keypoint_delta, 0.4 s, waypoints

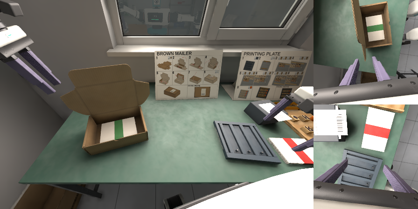R 483 360 223, -2 100 0, 3 0 -100, 121. L -372 214 318, 16 98 7, 28 2 -96, 45. Base. Head -16 44. Camera 1206, 0 69 72, 100 0 0

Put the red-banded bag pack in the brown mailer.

R623502471511499501498499500 L500500500 B500500500 E501500
